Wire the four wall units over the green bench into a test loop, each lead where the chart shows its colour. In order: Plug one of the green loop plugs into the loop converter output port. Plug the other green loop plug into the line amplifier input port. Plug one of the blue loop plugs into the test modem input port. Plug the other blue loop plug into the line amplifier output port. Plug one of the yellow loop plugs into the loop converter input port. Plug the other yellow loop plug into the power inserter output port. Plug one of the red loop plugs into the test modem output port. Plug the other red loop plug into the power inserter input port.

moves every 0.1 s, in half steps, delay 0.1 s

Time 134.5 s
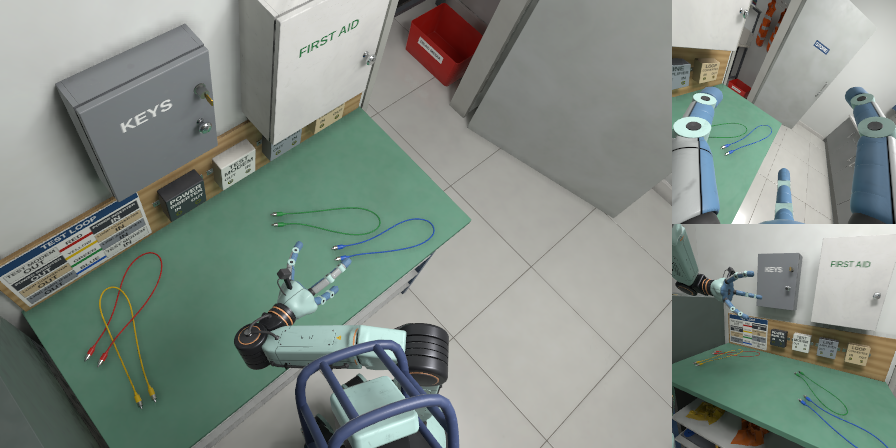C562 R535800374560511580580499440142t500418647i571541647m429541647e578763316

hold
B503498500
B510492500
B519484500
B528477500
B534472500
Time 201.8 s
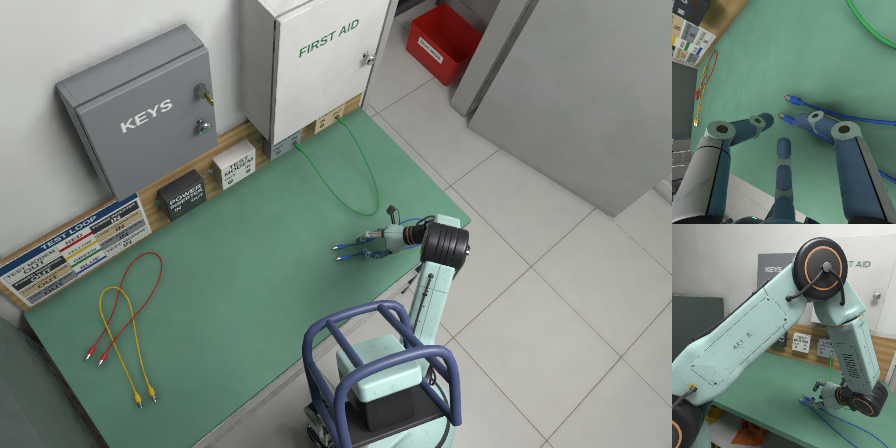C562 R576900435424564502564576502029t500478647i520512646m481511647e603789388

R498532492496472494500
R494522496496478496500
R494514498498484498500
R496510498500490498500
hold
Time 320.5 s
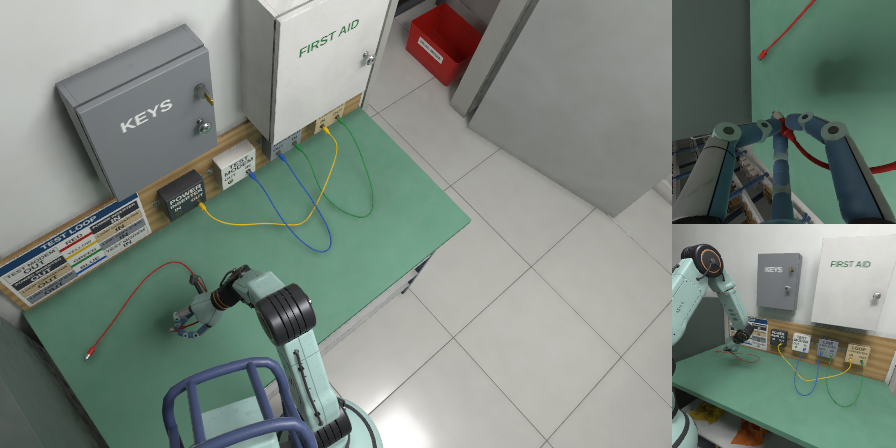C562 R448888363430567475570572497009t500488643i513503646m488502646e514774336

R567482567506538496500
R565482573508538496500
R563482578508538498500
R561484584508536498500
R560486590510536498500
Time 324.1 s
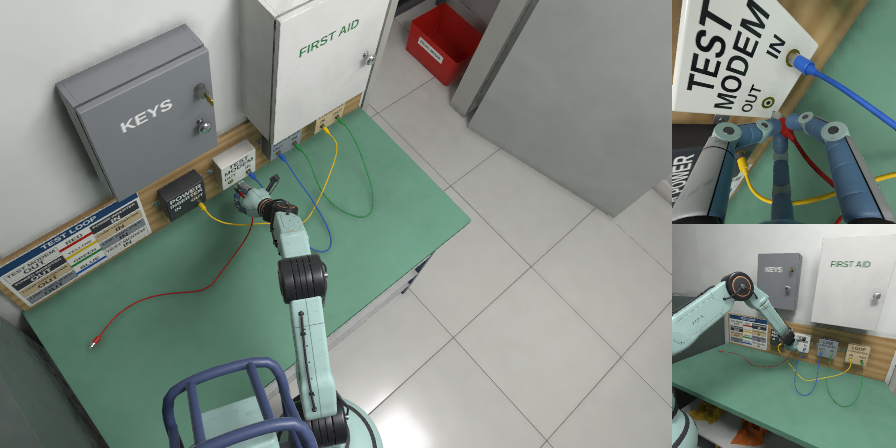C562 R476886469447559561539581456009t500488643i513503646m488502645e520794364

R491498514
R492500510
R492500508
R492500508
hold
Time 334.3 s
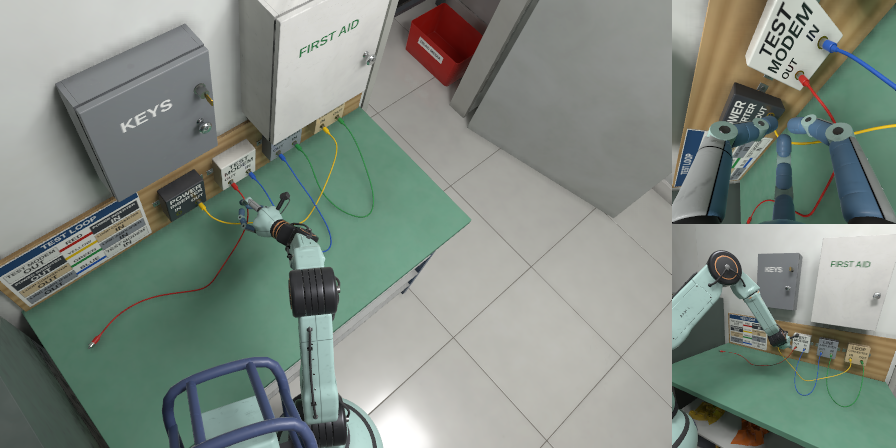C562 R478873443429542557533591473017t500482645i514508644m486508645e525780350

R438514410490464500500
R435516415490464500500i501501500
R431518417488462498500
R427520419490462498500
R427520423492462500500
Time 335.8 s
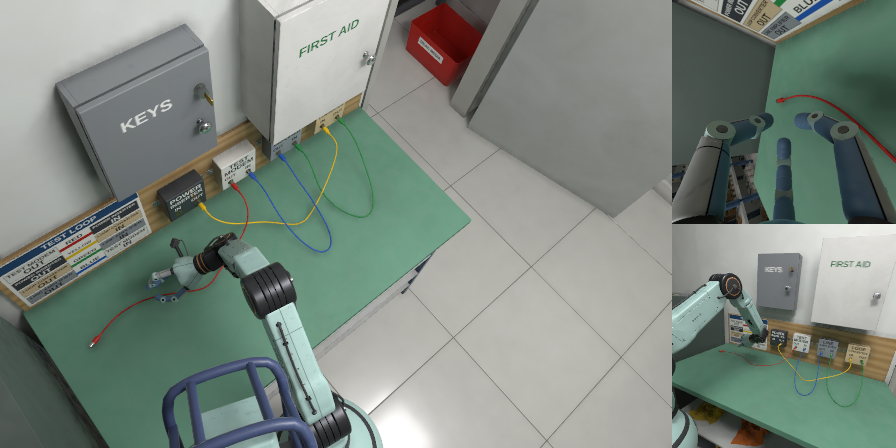C562 R418890384421549462550586508028t500477647i519511647m481511646e497797357

R422526461508464502500
R424528461510464502500
R429530465512464502500
R431532469512466500500
R439532472514468499500
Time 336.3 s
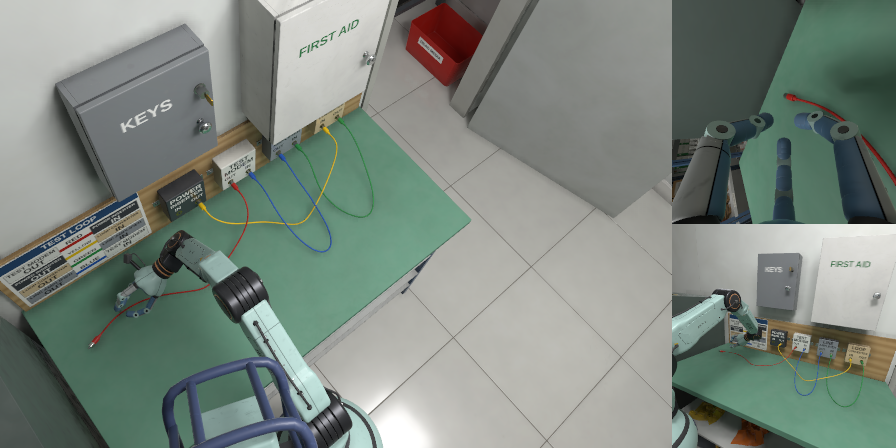C562 R398897373439553442543584532028t500477647i519511647m481511646e482814358

R447532474514470499500
R461530480512474498500
R475524485510482496500
R486516493508488498500
R492510494504494498500
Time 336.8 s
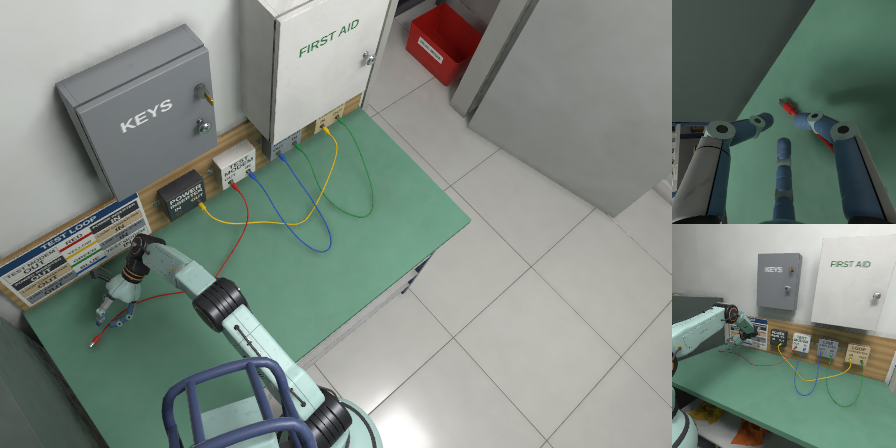C562 R388905367455562435535579551028t500477647i519511647m481511646e473827357

R496506498502496498500
R498504498
hold
hold
hold
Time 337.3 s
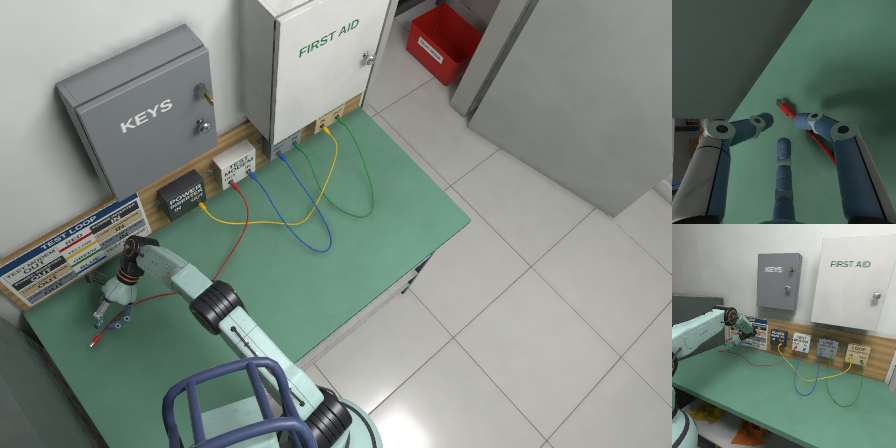C562 R387907367458563435535578553028t500477647i519511647m481511646e472828357

R492504490
R483508477500498500500
R479512469500496500500
R479516467500494500500
R483522473
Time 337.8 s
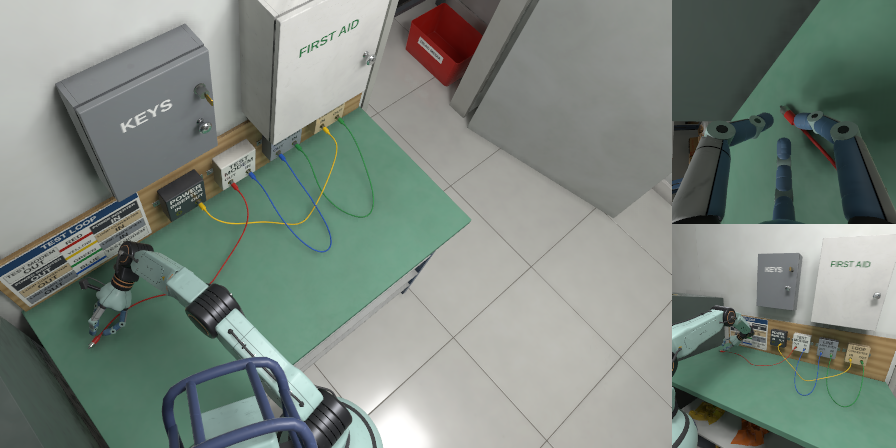C562 R383909361460563434533578554028t500477647i519511647m481511646e469831354

R487528480500498500500
R494526490
R498528496
R500528498
R500528500
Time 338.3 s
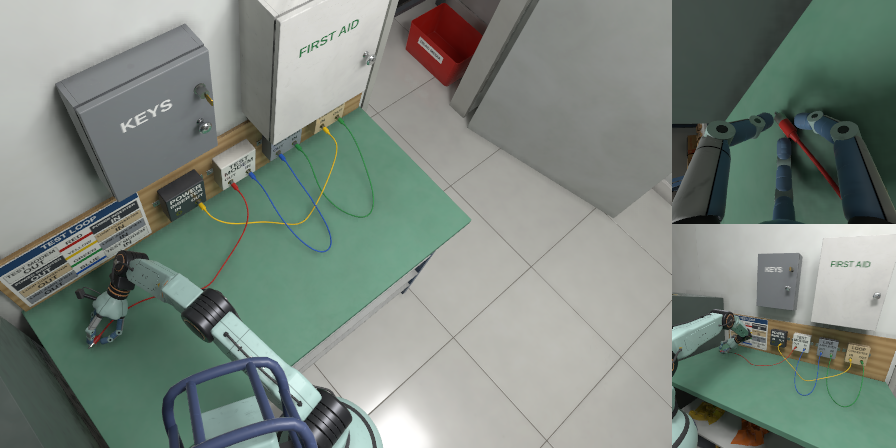C562 R381916358460563433532578554026t500477647i519508646m481508646e467835354

R500534498500500500500
R498536496t500506500i497504502m503504502
R498532494i497507503
Rt500506500i497509504m504509504
Rt500501499i496509503m505510503
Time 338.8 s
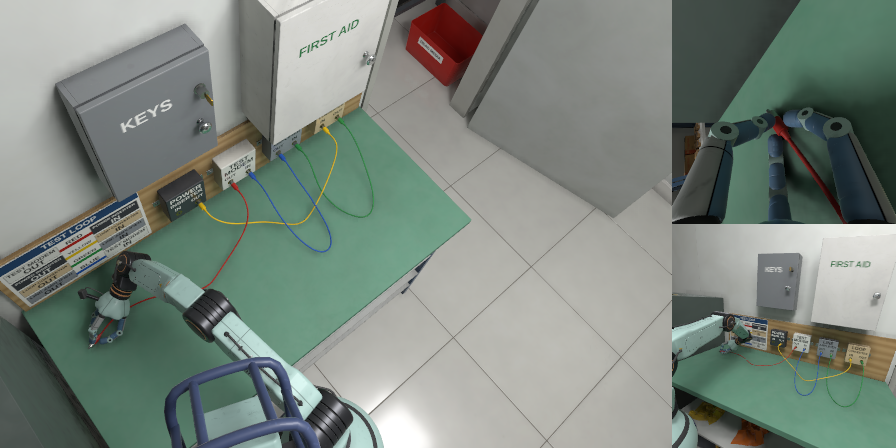C562 R382918359459563434532578554020t500480648i517498644m483498644e467838354

Ri495509503m505509503
Ri495509503m506509503
Rt500501499i495509503m501512503
Rt500502499i498511502m503511502
Rt500506498i495509500m506509500
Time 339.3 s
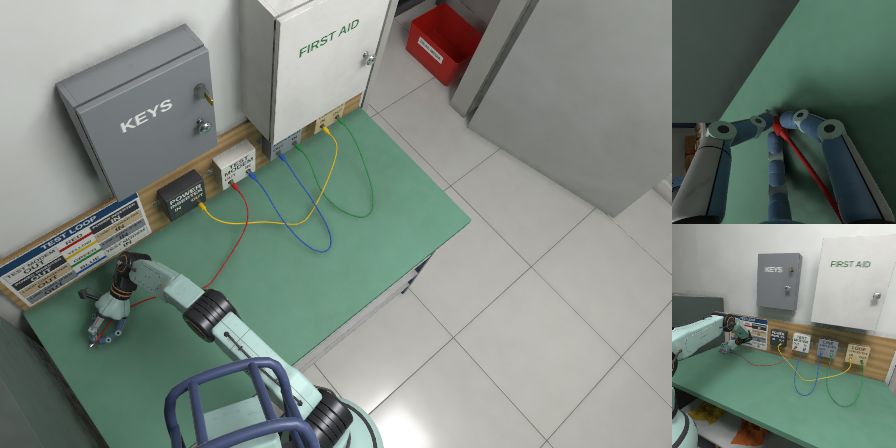C562 R381918359459562433532578554017t500478647i513496644m486496644e467838354

Rt500509497i491506498m511507498
R496520492t500511496i489505497m513505497
R496512492
R498502494m512505497
R498486494
R498470496
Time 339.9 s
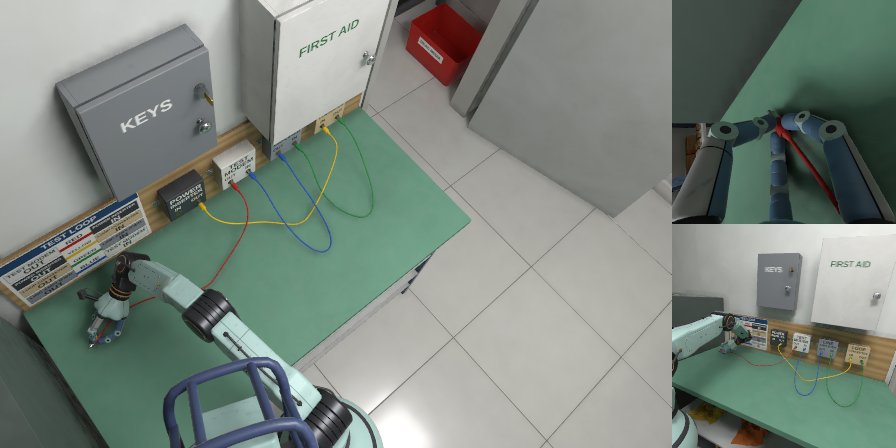C562 R381917358460563433532578554011t500485645i513501645m487501645e467836354

R500464498t500503499i488499495m512499495
R500468500t500500501
R500476500t500499500
R500484500
Rm512498494
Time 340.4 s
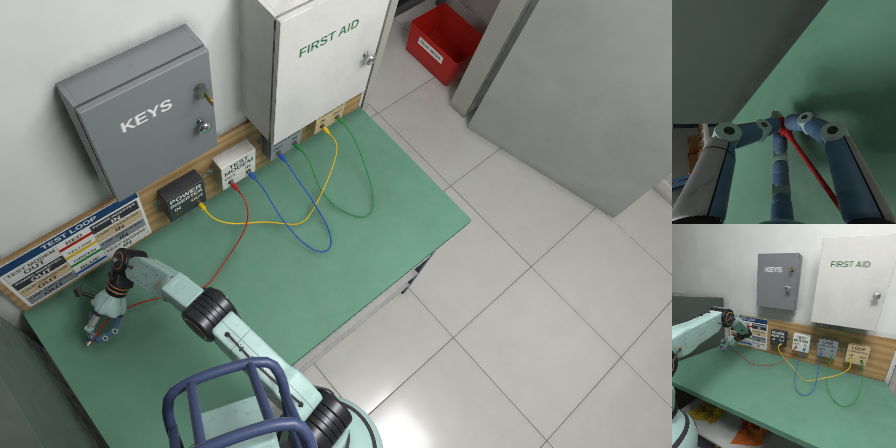C562 R381909358460563433532578554010t500487644i513502645m487502645e468831353

Ri487498494
R500500500t500502499i489499495m511499495
hold
R500498500
R502492502498506500500
R504482504494512502500m512499495
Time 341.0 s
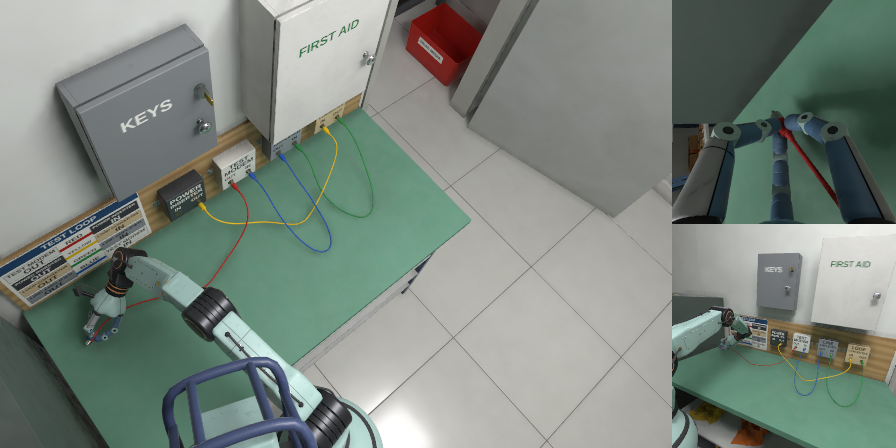C562 R381909358460563434533578554010t500487643i513502645m487502645e468829353

R508476508492518502500
R514472511490524500500
R523468517488528500500
R531466525486532501500i488499495
R537470531488534498500t500501500
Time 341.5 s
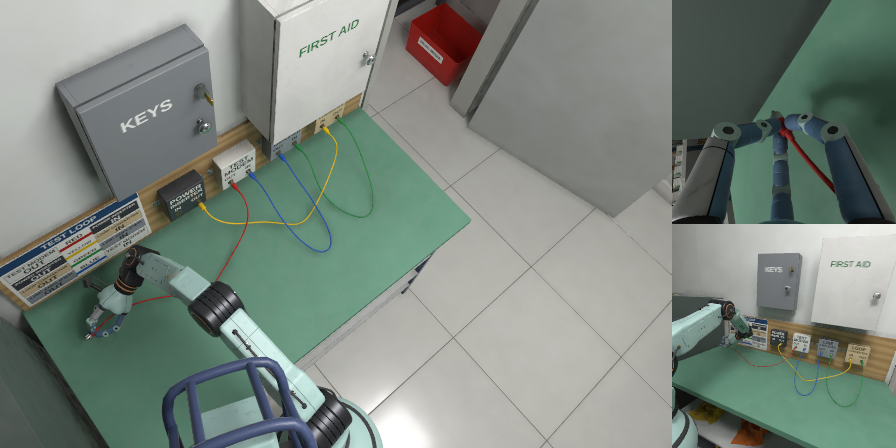C562 R385901361445556438542582538010t500487643i513502645m487502645e476816354

R541472534488534498500
R546476538490534498500
R548480542492534496500
R550480542492534496500
R552482544492536496500
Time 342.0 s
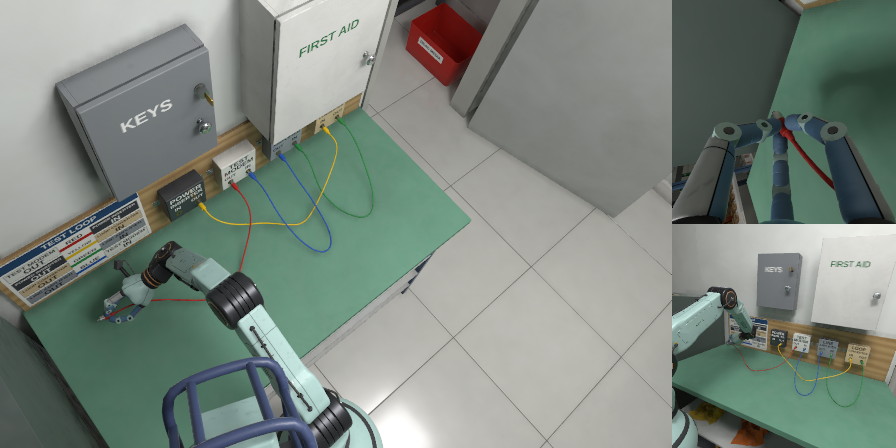C562 R396894372428552454552584514010t500488644i513503645m487502645e487802354

R554484546494536496500
R556484550494536496500
R558486552496534496500
R556488552496536496500
R556488554496536496500
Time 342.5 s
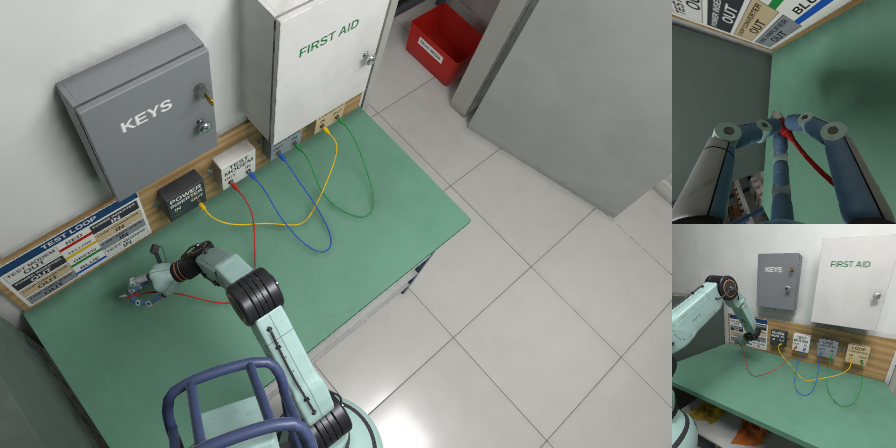C562 R411890386418552478555583491010t500488644i513503645m487502645e498792352

R558488556498536496500
R556490556498536496500
R558490558498536496500
R556490560498536496500
R552492560500536498500
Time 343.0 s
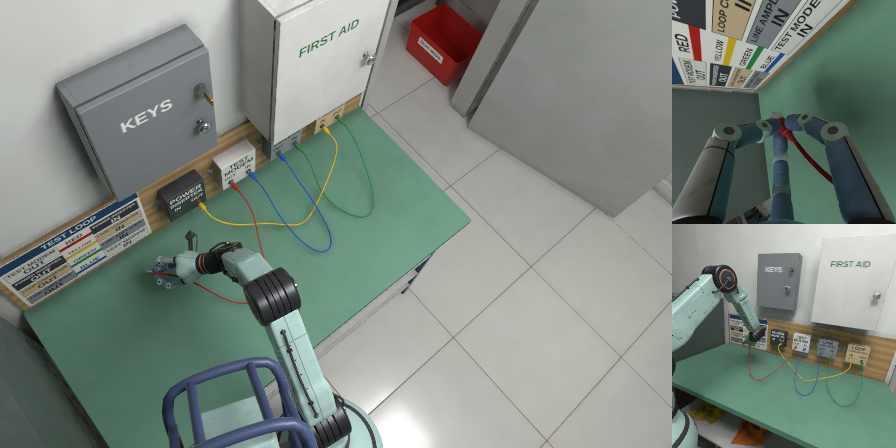C562 R427887402416554505551581470010t500488644i513503645m487502645e506786350

R551494562500536498500
R549496564498538498500
R545496564498538498500
R539496565500536498500
R527498563498534500500
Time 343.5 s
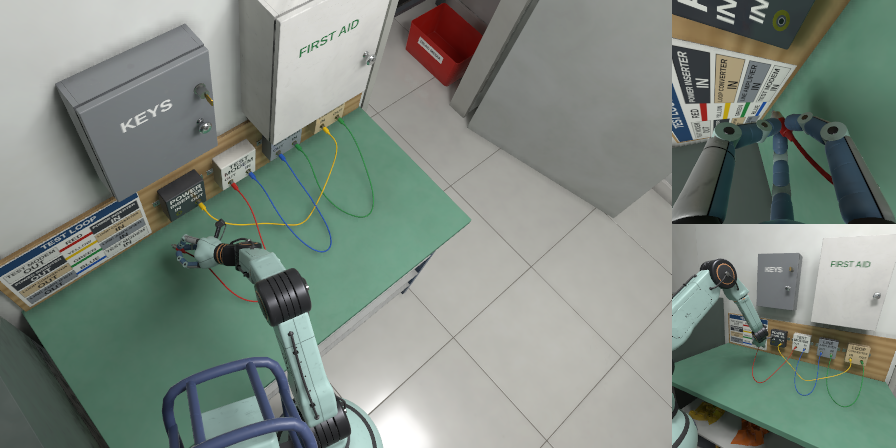C562 R440885420424556532539580453010t500488644i513503645m487502645e510784349

R514502557498532500500
R502502550498528500500
R493502536498522500500
R491502524498514502500
R491502516500508502500
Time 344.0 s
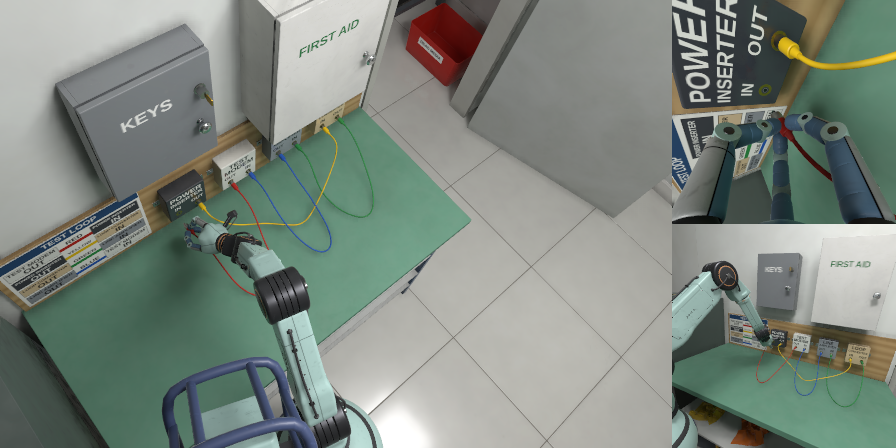C562 R443886434433557549525578443010t500488644i513503645m487502645e508786351

R494502510500506500500
hold
hold
Rm513499494
hold
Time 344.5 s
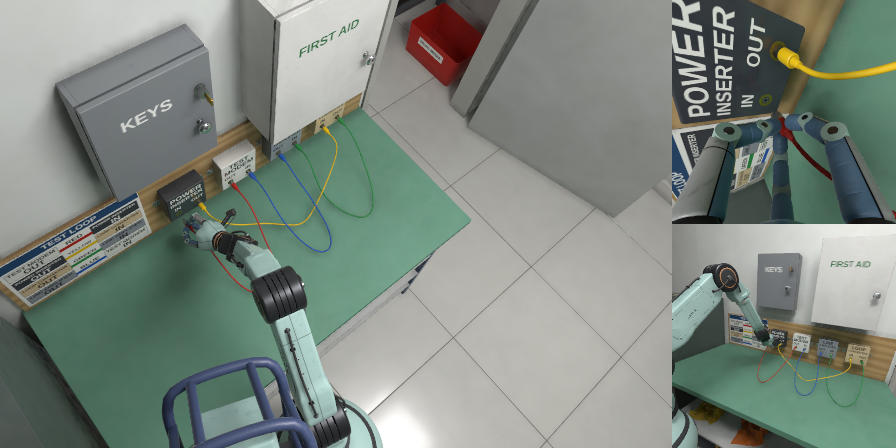C562 R442886436435556551523578442010t500488644i513503645m487502645e508786352

hold
R494498508i486498494m514498494
R491498514500502500500
R491500514m514498493
R490500512
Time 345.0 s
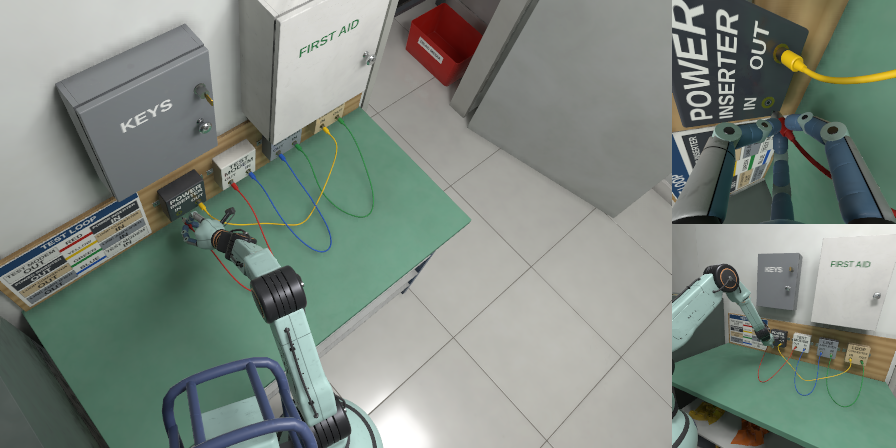C562 R440886438435556551523578442009t500488644i513503646m487502646e507787352

R490500510
R490500510
R492500508
R494500508
R496500506
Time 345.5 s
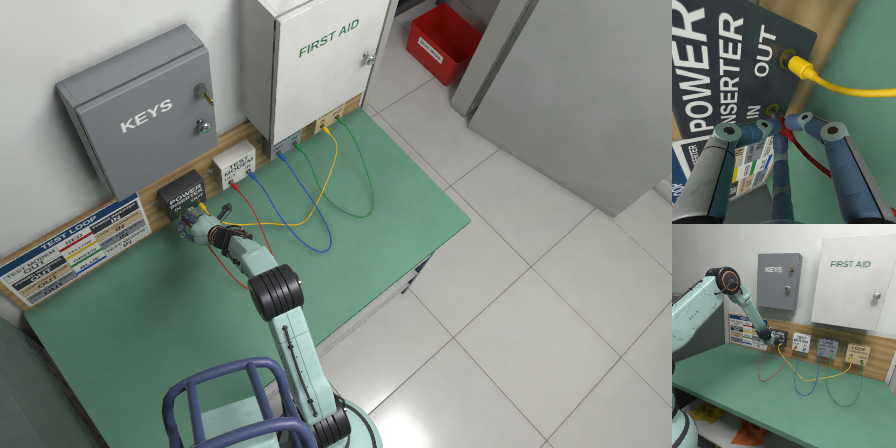C562 R438886441435556551523578442009t500488644i513503646m487502645e506789354

Rm513498494
R498500502
hold
hold
R494500504t500502499i484497492m515497493
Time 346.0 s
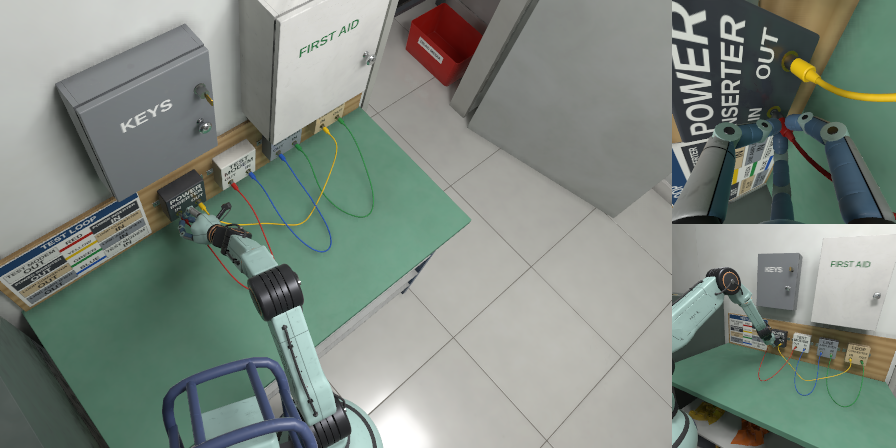C562 R438886441435556551523578442009t500488644i513503646m487502645e506789354

R492500506i483497491m516497492
R492502508t500502499i483496491
R490502510i484496492
hold
hold
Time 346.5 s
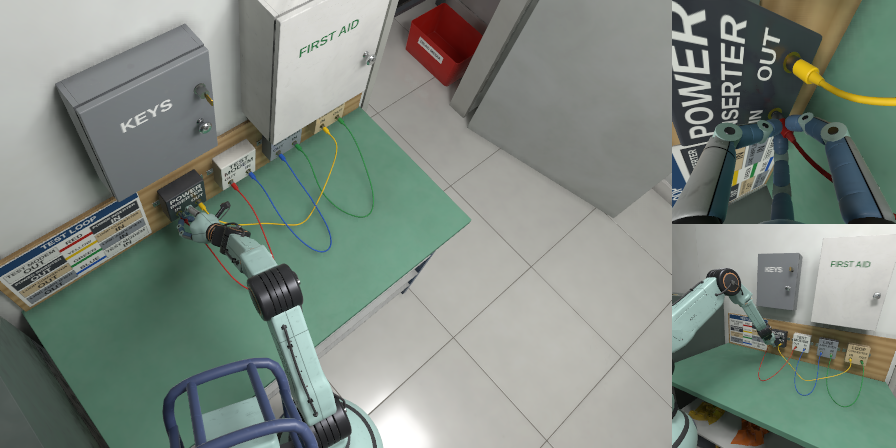C562 R437886442436557551523578442008t500489643i512503645m487503645e505790354

hold
Ri488497494m512497494
Ri496499498m504499498
Rt500499500i501500500m499500500
Rt500496500i502501500m497501500
Rt500494501i504502500m496502500
Rt500492502i507507501m493507501
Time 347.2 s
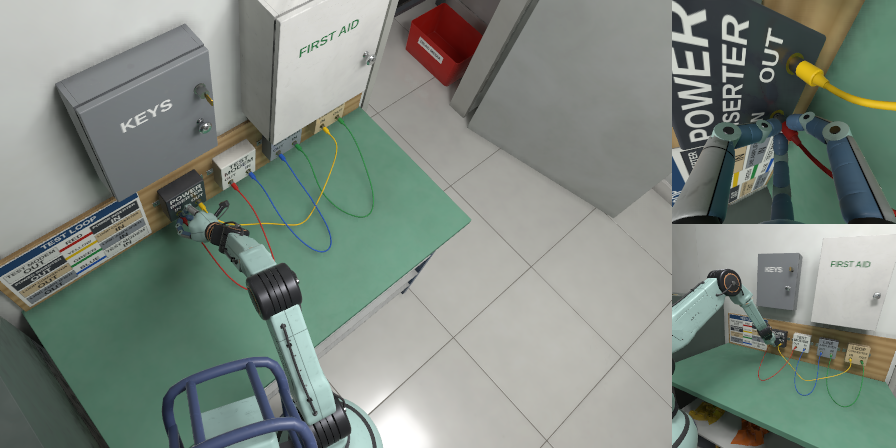C562 R436886443435557551523578442014t500486643i515504645m485504645e505790355

Rt500493503i507507501m494507501
Rt500494503i504505501m496506501
R500500500502500502500t500496502m499503501
R502504496510502510500t500497501i500501500
R504508492519508515500
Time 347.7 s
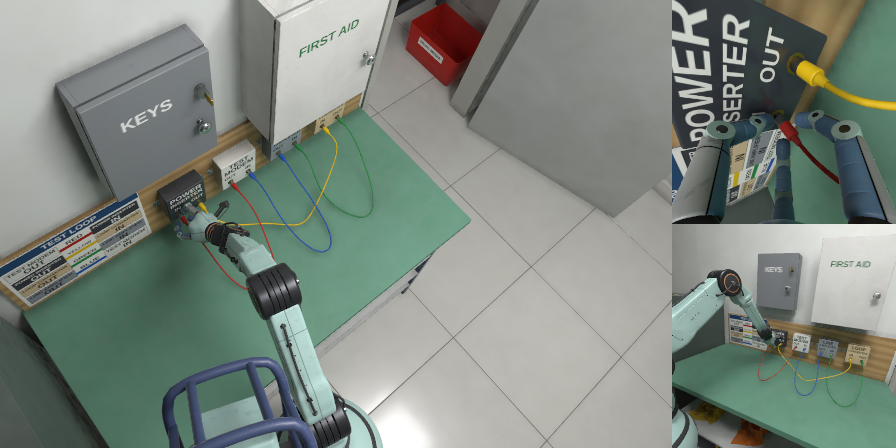C562 R436886442434553553520581445030t500478646i520511646m480511647e505791355

R506510492523510517500
R508510494521510517500
R508508496514506511500
hold
hold
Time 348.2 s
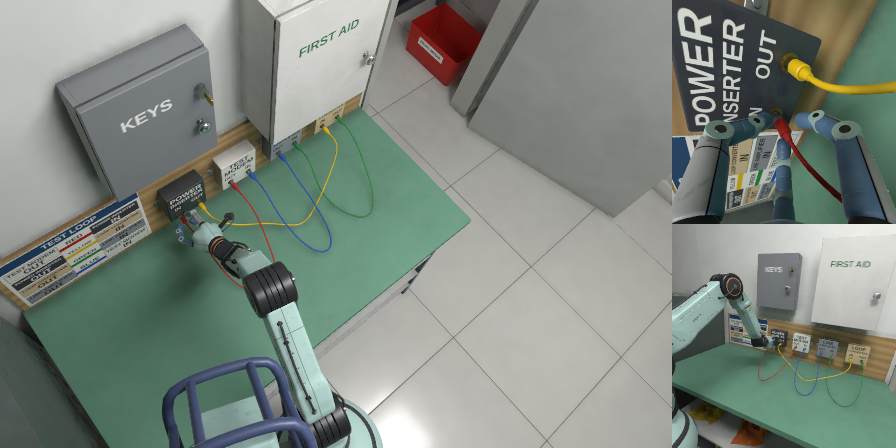C562 R438888441432537564507590456030t500477647i520511646m480511647e503793357

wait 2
R498502498t500505500i496498500m505497500
hold
Rt500505500m505497499
Rt500505500i496498500m505497499
Rt500505500i496498500m505497500
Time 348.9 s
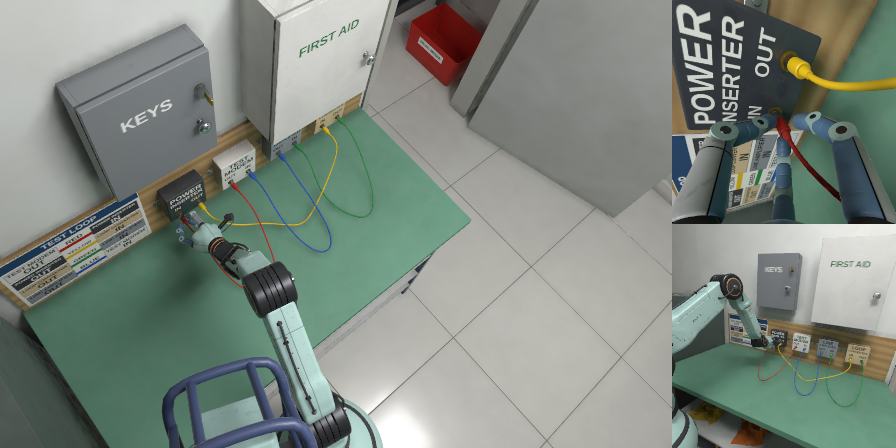C562 R437888441432537564507590456021t500482647i517509646m484509647e503794357

Rt500505500m504498500
Rt500503500i496498500m500501500
Rt500500499i496498500
Rt500501499i499500500m502499499
Rt500508497i493496496m511493495
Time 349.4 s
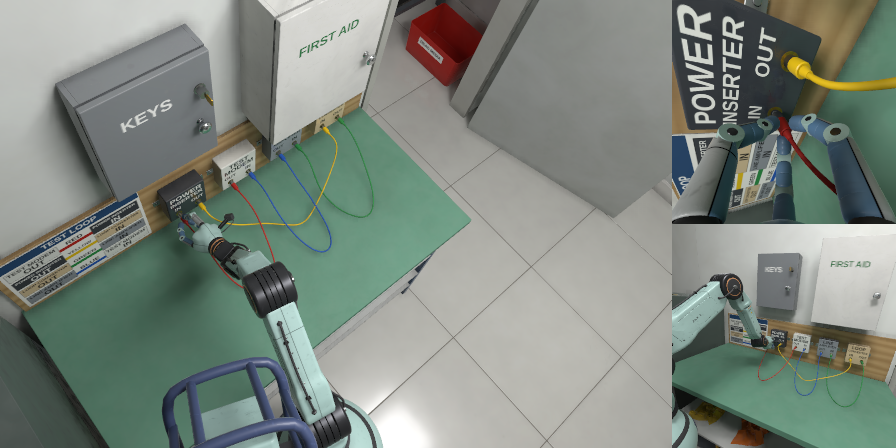C562 R437888441432537564507590456014t500485647i513507647m486508647e503794357

Rt500513495i487492492m517490491
Rt500513494i486492491m517490490
Ri486492491
Rt500512494i485492491
Rm516490490
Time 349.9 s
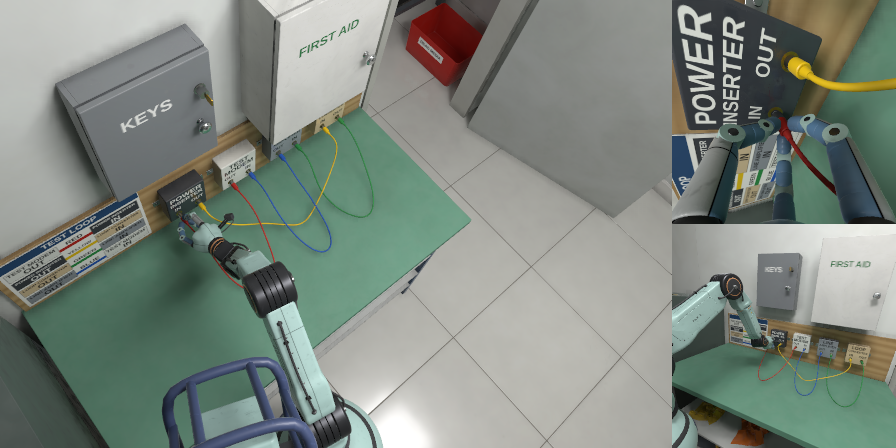C562 R437888441432536564507590456010t500488646i512507646m488507646e503794357

Ri485492491
Rt500513493i484492490m518489489
R500500500t500518490i479489485m523487484
R500496502t500524485i471484477m530483476
R500492504t500524484i471484476m530482475
R498494506m530482475
R494498506t500523485
R490500508
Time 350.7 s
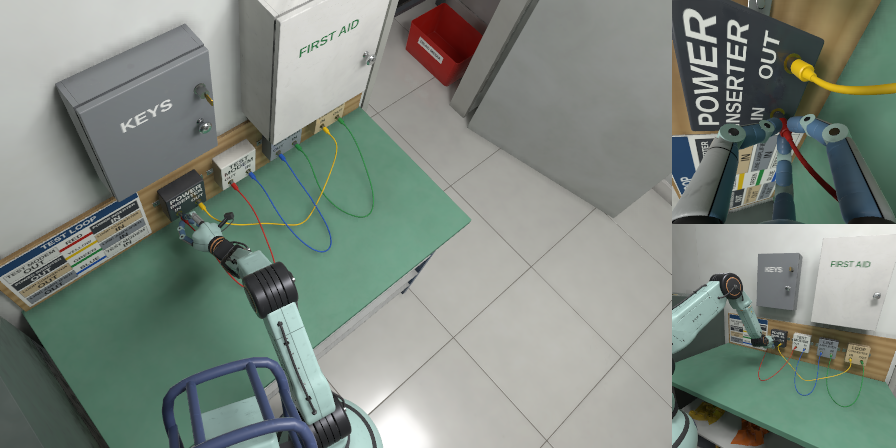C562 R437887441432537564507590456009t500489645i512506645m489507646e503793357

R488500512
R489500514
R489500516
R489502514
R490504508
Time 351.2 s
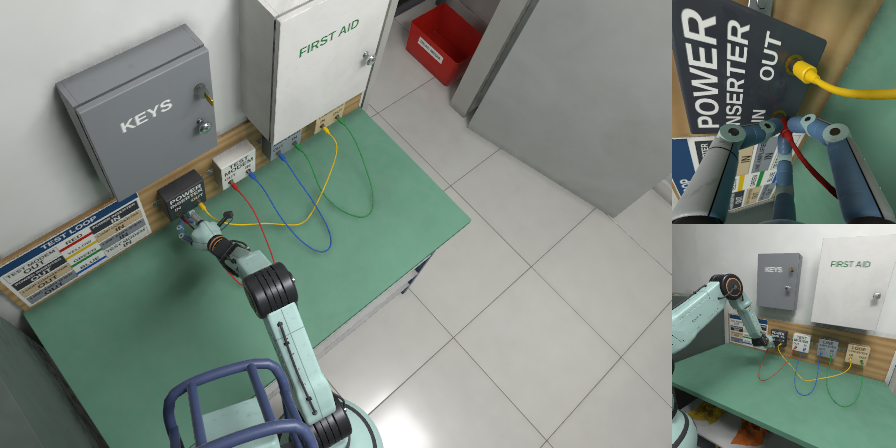C562 R436887443432537564507589456008t500490645i512507645m489508646e502794357

R490502506
R490500506
R490500508
R494500508
R498500504
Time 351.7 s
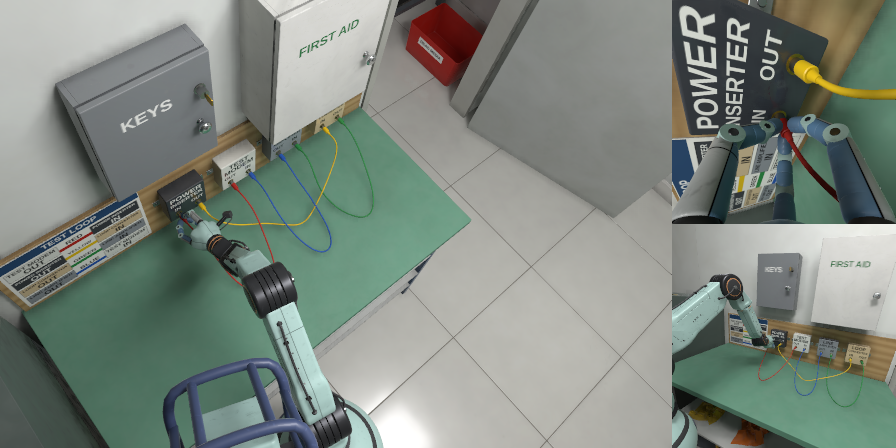C562 R436887442432537564507589456008t500490645i512507645m489507646e502794357

R502500500
R504498498
R504498496
hold
hold
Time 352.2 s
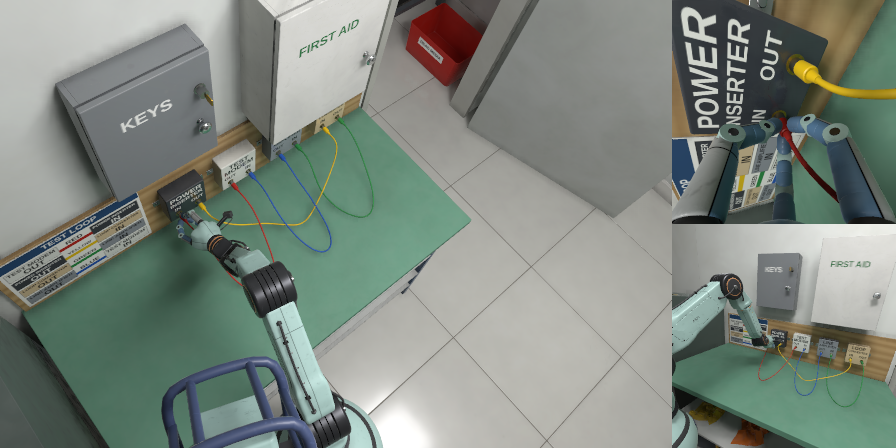C562 R436887442432537564507590456009t500489645i512506645m489507646e503794357

R502498500t500513494i484491491m517490490
R500498502t500501500i499500500m501500500
Rt500498500i502501500m498501500
Rt500496499i503502499m497502499
R504492500t500489499i508504499m492504499
R510484494t500489501i510505501m491504500
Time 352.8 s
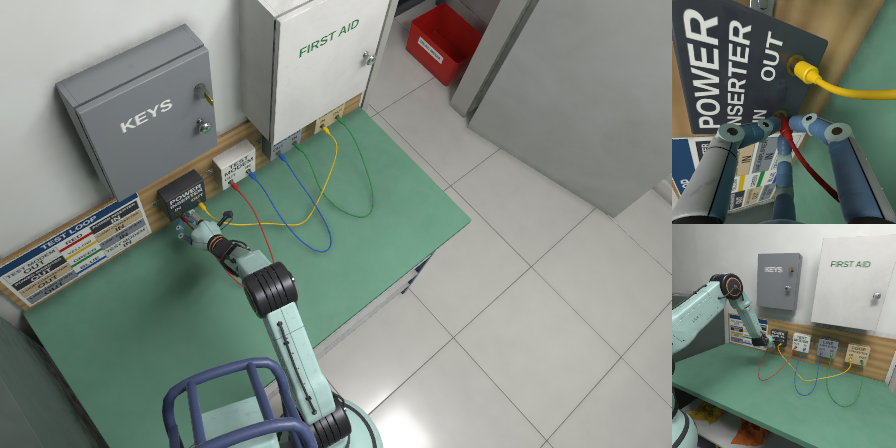C562 R436886442432537564507590456015t500486645i514508645m486509646e503793356

R517474485500502500500i507504501m492504500
R521468479i502502501m497501501
R527466469500502500500
R532464461500502498500
R532468459498502498500
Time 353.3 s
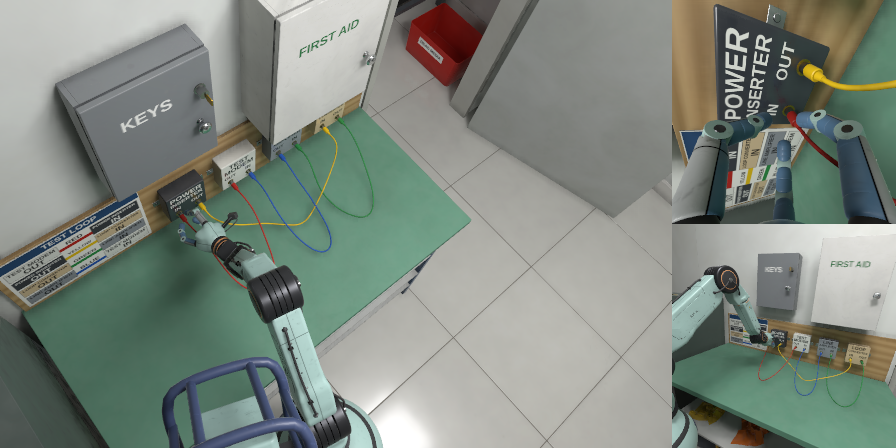C562 R442879436433537565506590456033t500476647i521512646m478513647e508784349

R527476465
R521482473
R513488481
R506494490
R504496494
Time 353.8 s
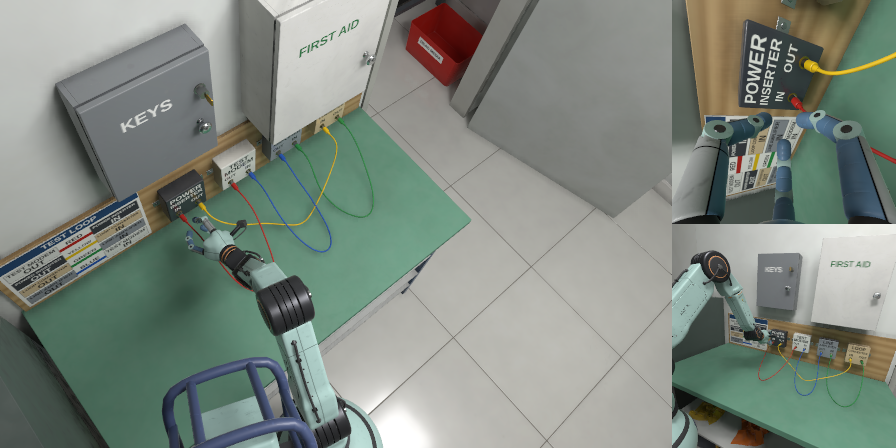C562 R448873429434537565507589455033t500476647i521512646m479512647e511779343

hold
hold
hold
R510488490t500488500i510506501m490506500
R521474475500502500500t500486500i512507501m488507500
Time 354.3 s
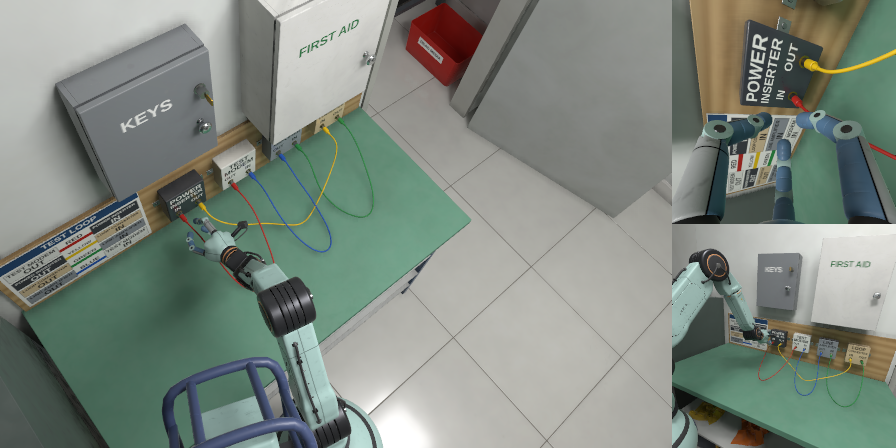C562 R449873428434538565507589455033t500476647i521512646m479512647e512777341

R531460463502502500500i511506500
R536452455504502500500
R542446450504504502500
R546442446504504502500
R542446450504504502500
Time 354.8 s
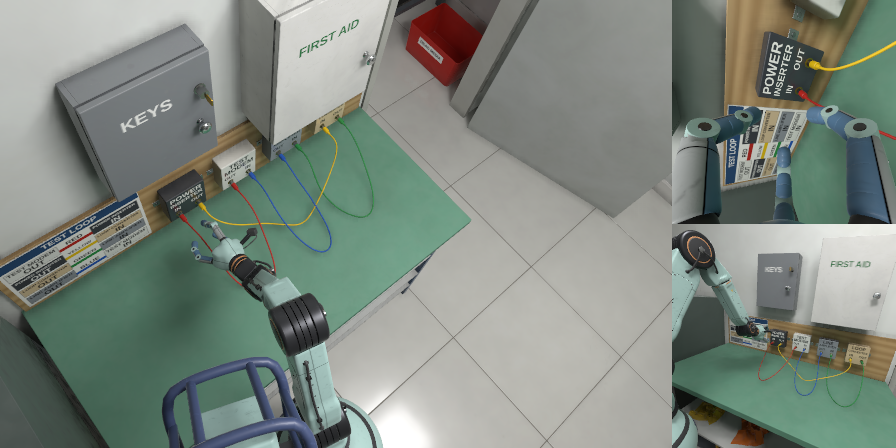C562 R459860417436535568505590458060t500462647i533519646m467519647e521767324

R534456459504504502500
R527468469504502502500
R519478479504500502500
R510488490
hold
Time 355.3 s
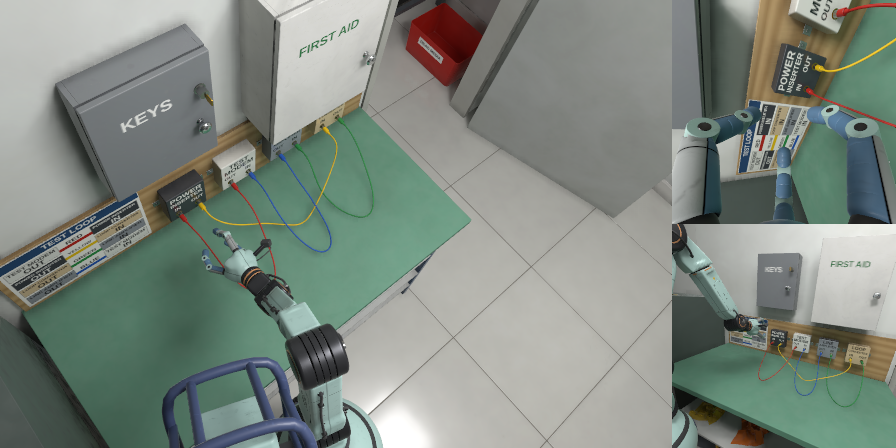C562 R466850407436531570502592461060t500462647i533519646m467519647e527763312

hold
hold
hold
hold
hold
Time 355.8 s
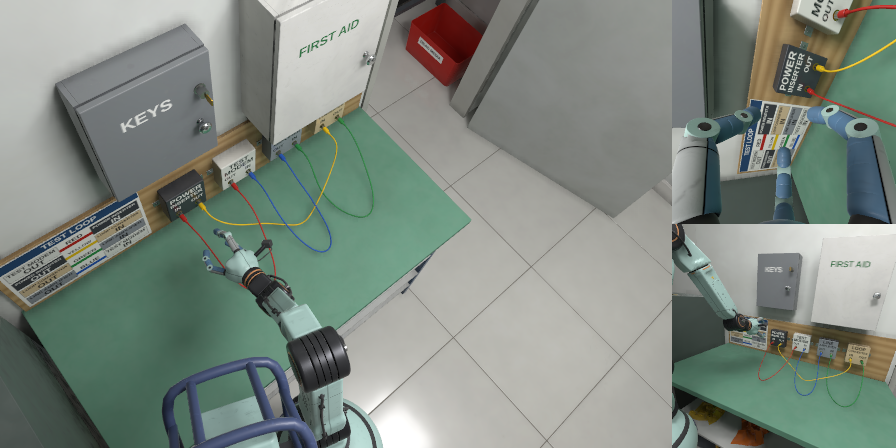C562 R466850407436531570502592461060t500462647i533519646m467519647e527763312

hold
hold
hold
hold
hold
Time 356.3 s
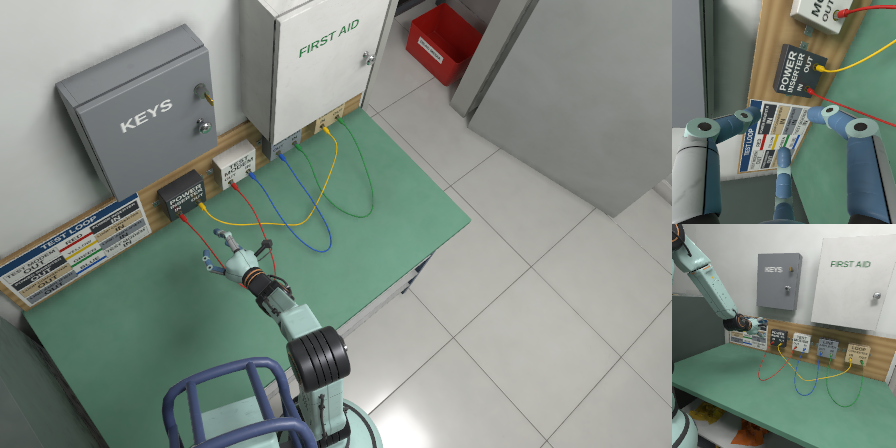C562 R466850407436531570502592461060t500462647i533519646m467519647e527763312

done
